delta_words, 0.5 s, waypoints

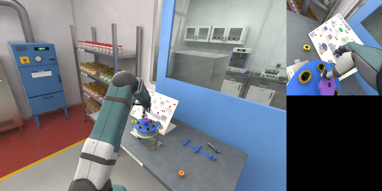R 48 550 900, 3 99 10, 28 -10 95, 78, tips 25 0 124, 21 93 125, 4 93 126. Base. Camera 729, 2 40 92, 100 -5 0

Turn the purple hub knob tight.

R right 34 down 1 near 14 cw 3 close 2t484502500i500500500m500500500 B500500499
